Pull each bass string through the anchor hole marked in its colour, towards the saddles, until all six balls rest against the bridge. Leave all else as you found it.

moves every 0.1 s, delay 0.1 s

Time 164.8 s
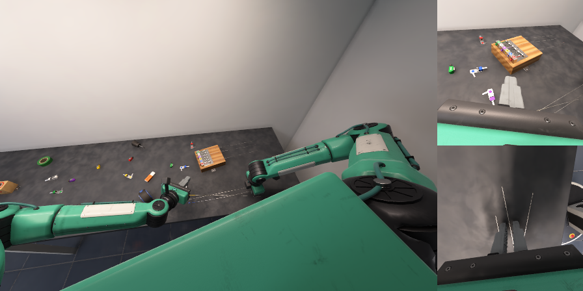C552 R544690321506600501524500403011e623592324 L464663327531547583594500465000e366599261 E478551

hold
hold
R500502498500500499500
hold
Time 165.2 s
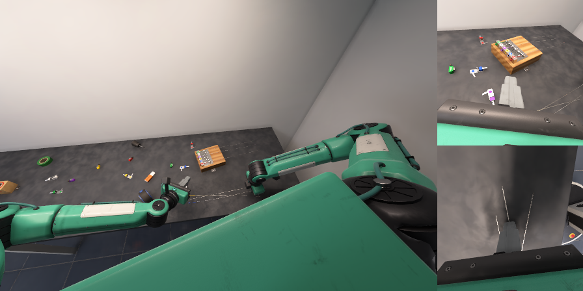C552 R544690321506600501524500403000e623592324 L464663327531547583594500465000e366599261 E478551

hold
R500501498
R500500498
R500495499
R499490499
R497483500
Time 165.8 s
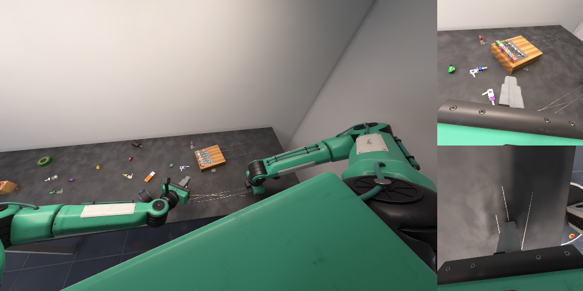C552 R544688320506600501524500403000e623591324 L464663326531547583594500465000e366599261 E478551

R494478502
R493478503e498491506
R494483502
R496490500
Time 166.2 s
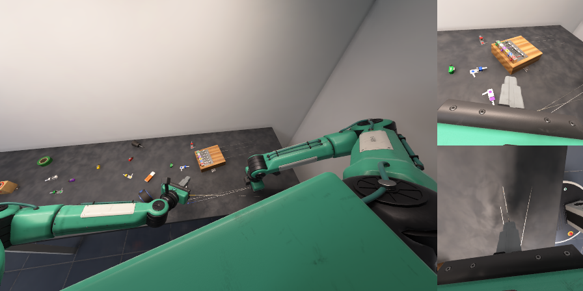C552 R541679322506600501525500403000e623588325 L464663326531547583594500465000e366599261 E478551

R498495499
R500498499
hold
hold
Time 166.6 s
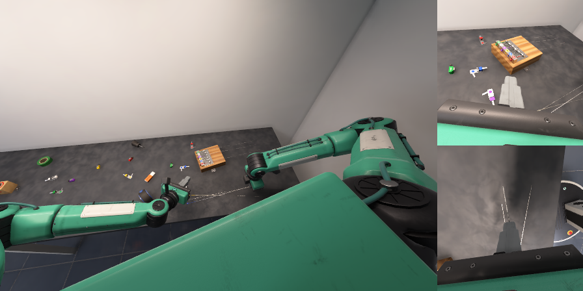C552 R541678322506600501525500403000e623587325 L464663326531547583594500465000e366599261 E478551

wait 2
R500493499
R501485499
R502474500
R502463501
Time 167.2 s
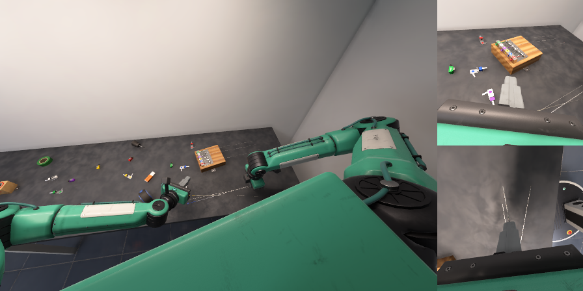C552 R541674322506600501524500403000e625584325 L464663326531547583594500465000e366599261 E478551

R502451503
R502443506
R501438510500500499500
R500436514
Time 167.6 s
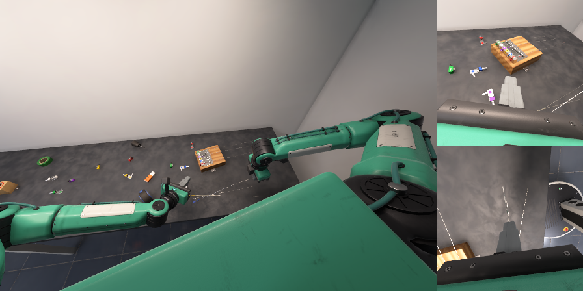C552 R543652324506600502525500403000e630575323 L464663326531547583594500465000e366599261 E478551

R498438519500499498500e498477506
R496441524500498498500
R493447528500498498500
R491456530500498498500
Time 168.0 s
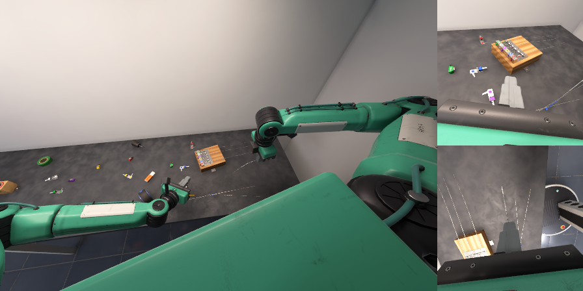C552 R542625334508600502527500404000e629566325 L464663327531547583594500465000e366599261 E478551

R489469533501498498500
R488481536501498498500
R486491536500498498500
R484497535501497498500e478500519
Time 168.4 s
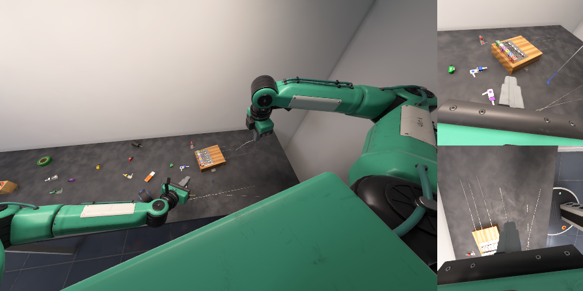C552 R537614349511599503530500405000e621564333 L464663326531547583594500465000e366599261 E478551

R480499532501497498500e475500520
R475499528501497499500e471500521
R469499522501497499500
R465499517502498499500
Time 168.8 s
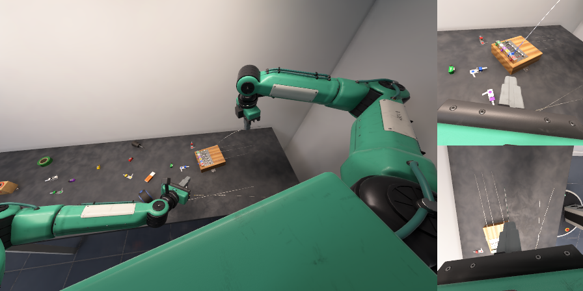C552 R527614363513599504534499406000e609565341 L464663326531547583594500465000e366599261 E478551

R461499511502498499500
R458499505501498499500
R455499498
R453499492501499500500e455501516
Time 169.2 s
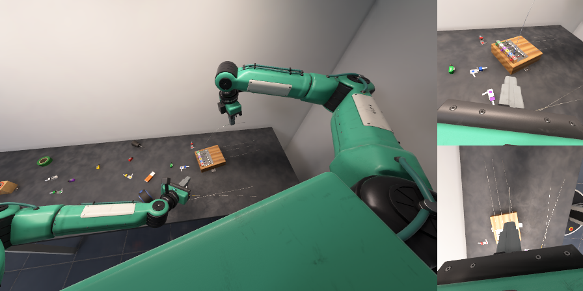C552 R510614367515599505537499407000e591566350 L464663326531547583594500465000e366599260 E478551

R451499487e454499514
R449498483500499501500e453492512
R448499480500499501500e450486510
R448499479
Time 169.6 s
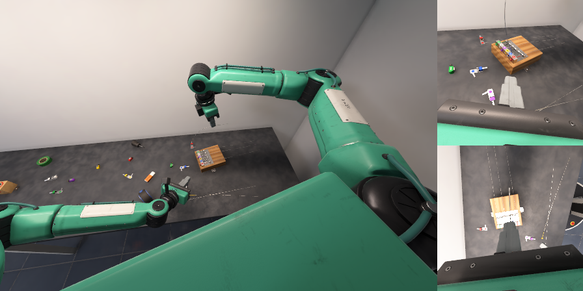C552 R488613362515599506538500407000e570562355 L464663326531547583594500465000e366599261 E478551

R448499478
R448499479
R449500479
R451500479e449499494
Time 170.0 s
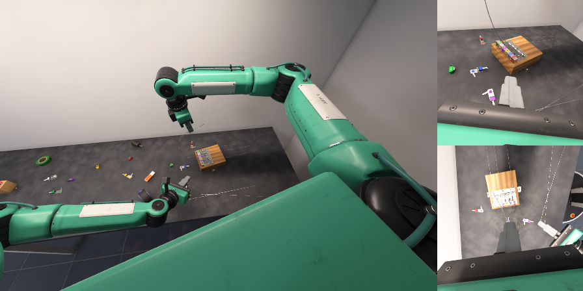C552 R465613353515599506538500408000e547562356 L465662326531547583594500465000e366598261 E478551

R454501480
R457502482
R462505483
R466505486
